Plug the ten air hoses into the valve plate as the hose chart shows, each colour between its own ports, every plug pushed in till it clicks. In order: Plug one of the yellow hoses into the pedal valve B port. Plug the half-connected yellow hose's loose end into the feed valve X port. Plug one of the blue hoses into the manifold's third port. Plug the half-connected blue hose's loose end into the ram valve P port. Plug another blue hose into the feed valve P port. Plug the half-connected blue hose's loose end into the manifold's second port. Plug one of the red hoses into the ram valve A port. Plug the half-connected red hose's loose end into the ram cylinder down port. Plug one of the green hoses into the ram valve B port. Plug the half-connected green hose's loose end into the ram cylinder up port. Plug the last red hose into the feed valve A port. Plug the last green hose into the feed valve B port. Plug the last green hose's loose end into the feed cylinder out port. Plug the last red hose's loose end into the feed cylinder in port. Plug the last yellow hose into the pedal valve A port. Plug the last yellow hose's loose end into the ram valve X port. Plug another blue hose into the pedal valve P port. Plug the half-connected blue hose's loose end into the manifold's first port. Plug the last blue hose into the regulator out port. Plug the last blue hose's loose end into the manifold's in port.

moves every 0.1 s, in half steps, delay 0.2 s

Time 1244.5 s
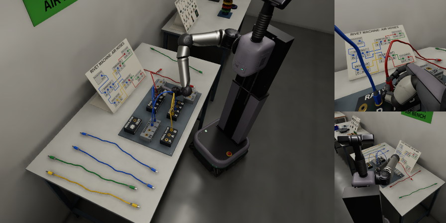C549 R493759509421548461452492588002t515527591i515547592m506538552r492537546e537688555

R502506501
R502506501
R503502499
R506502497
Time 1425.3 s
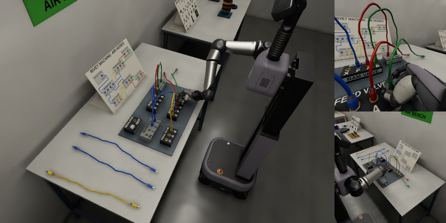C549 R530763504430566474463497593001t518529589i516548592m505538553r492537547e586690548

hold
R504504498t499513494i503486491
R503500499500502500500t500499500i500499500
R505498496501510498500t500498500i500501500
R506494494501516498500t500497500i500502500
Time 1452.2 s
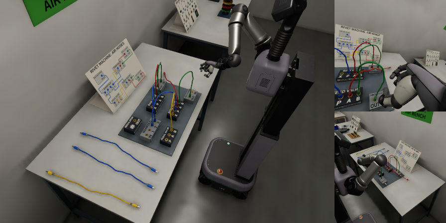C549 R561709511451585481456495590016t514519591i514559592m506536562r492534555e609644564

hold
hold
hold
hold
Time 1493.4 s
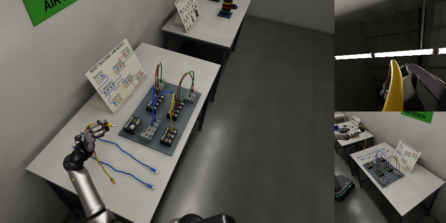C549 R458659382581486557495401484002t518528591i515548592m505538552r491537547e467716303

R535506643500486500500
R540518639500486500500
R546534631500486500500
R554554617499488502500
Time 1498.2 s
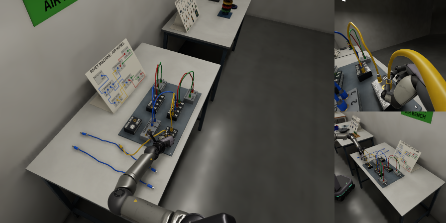C549 R510753431485555582598500517003t515527590i518548592m505538551r491537546e470706324

hold
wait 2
R507504511493498500500
R514510524487498502500
R521516535481500501500
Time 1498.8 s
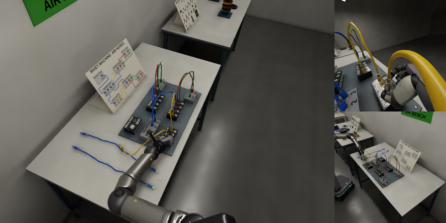C549 R510754432485556581598500518003t515527590i518548592m505538551r491537546e470705325

R523518541478500501500
R524516539478500501500
R519514534481500501500t503513494i500488492m500500501r500500501
R515508522
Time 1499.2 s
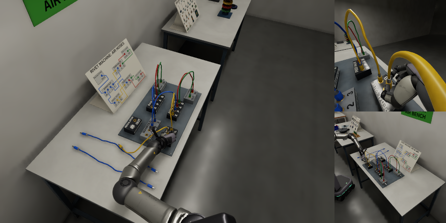C549 R514757438485564575598503518003t515527590i518548592m505538551r491537546e475701334

R507502511493500500500
Ri502489493
hold
R499498497
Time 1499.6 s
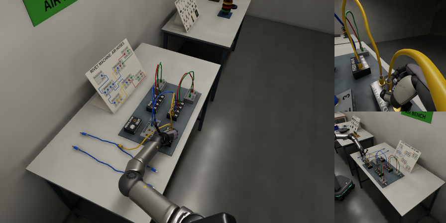C549 R515758441485568571598504517004t517527590i516548591m505538552r491537547e478700339

hold
hold
hold
hold
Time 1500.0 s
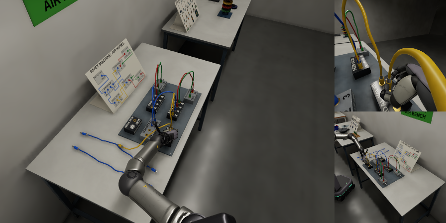C549 R515758441484569571598504517003t517527590i516548591m505538552r491537547e478700339

hold
hold
R500500500499500495500
R500504500495500488500
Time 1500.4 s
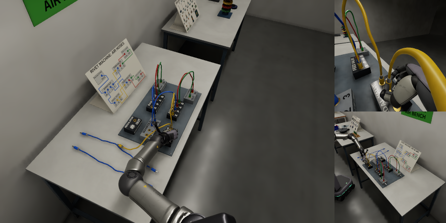C549 R515758441484568571598504517003t517527590i516548591m505538552r491537547e478700339

R500508500
R501508498
R501506498
R503504499
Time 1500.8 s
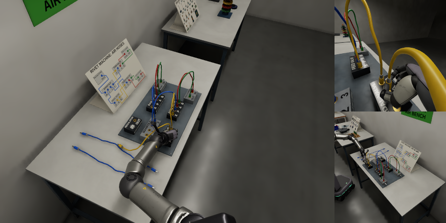C549 R515760441488571570598499517003t517527590i517548591m505538552r491537547e478705338

R501504498
R499502497
R498504496
R499504497
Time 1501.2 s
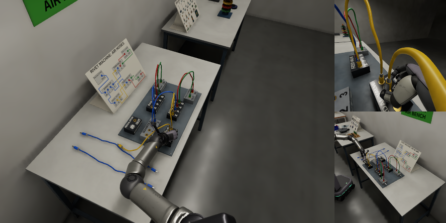C549 R515761441488571570598499517003t517527590i516548591m505538552r491537547e478705338

R499504497
Rt501515492i502487492
hold
R498500499t500514492i502487492
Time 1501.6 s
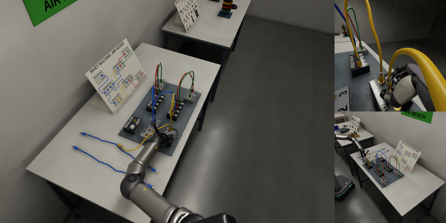C549 R516761441488571570598499517003t517527590i516548592m505538552r491537547e478706338

Rt501516491i503486491
Rt501518489i504484489
Rt502521487i504481487
R497504498t502524483i505479483
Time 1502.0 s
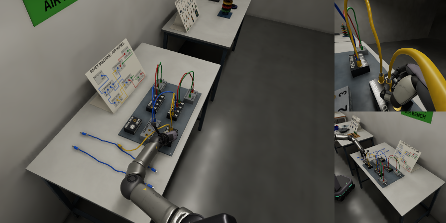C549 R516761441488571570598499517003t517527590i516548592m505538552r491537547e479706338

R495514497499500497500t503526480i506477480
R496518495500500496500
R496516495t502526481
hold
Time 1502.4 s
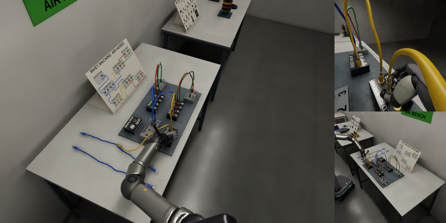C549 R516762441489571570598498517003t518528591i515548592m505538552r491537547e479708337

hold
hold
hold
hold
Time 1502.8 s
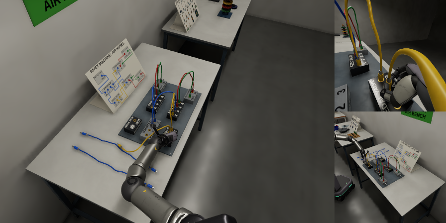C549 R516763441490571570598497517003t518528591i515548592m505538552r491537547e479709337

hold
hold
R492514498499514502500
R489522496499530502500
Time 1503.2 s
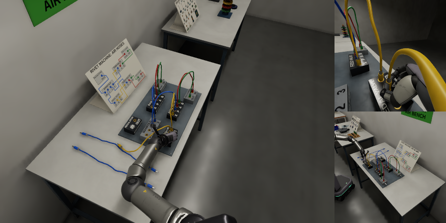C549 R516763441490571570598497517003t518528591i515548592m505538552r491537547e479709337

R489524496499544502500
R489522496500548500500
R490520497500550500500
R490518497498544499500
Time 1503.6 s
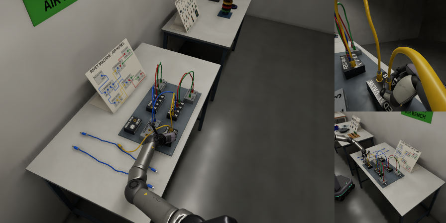C549 R516764441506570571600497494003t519528590i516548592m505538552r491537547e483716338

R492516498497518501500
R494516499499488502500
R494516499499464502500e470508464
R495512497500456500500e467504462
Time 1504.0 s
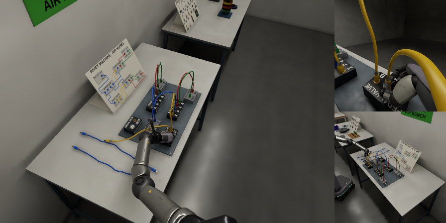C549 R516765441512571570599497486003t520528590i515548592m505538552r491537547e487717341

R495508497500466500500
hold
R493508496
hold
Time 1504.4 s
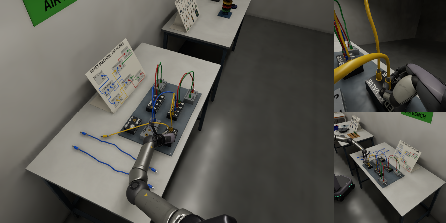C549 R516765441500571571600497502003t520528591i515548591m505538552r491537547e483717337

hold
hold
hold
R492516498499484502500
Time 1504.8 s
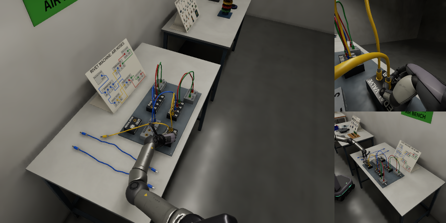C549 R516765441500571571600497503003t520528591i515548591m505538552r491537547e482717337

R494522499499472502500
R495524497499474502500
R493524496499484502500
hold
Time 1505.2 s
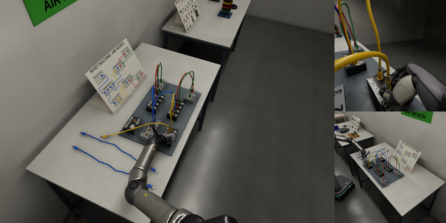C549 R516765441492570571599497514003t521528591i515548591m505538552r491537547e481714336

hold
R490520497
hold
R492514498t498514492i503486492
R498504496500500500500t500499500i500499500
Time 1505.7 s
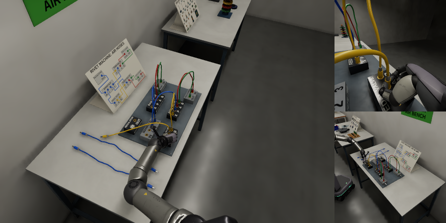C549 R516766441491570571599497516003t521528590i515548591m505538552r491537547e481714336

R499498497t500498500i500501500
R501494498t499497500i500503500
R502492489t499497500i499504500
R505490475t498493500i499508500m500499502r500500501
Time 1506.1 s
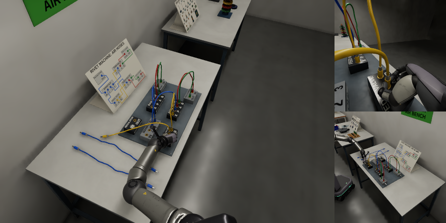C549 R515766441491571570599497516006t522526590i515550591m505538552r491537547e480713336

R506488462504500493500t495494500i499508500m500499506r501498505
R508486458505500480500t494497500m500498506
R505484464505500471500m500499506r500499505
R505486471506500466500t497500500m500500504r500499504
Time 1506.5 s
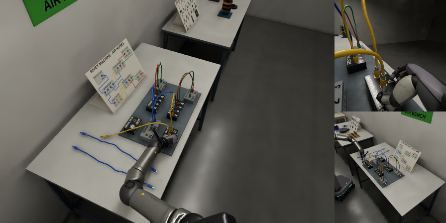C549 R516764435495570572598491516015t517520590i514559591m505536558r492535551e477713332

R504490481504500472500m500501503r500499503
R503494488r500499502
Rm500500501
R499498497501500498500
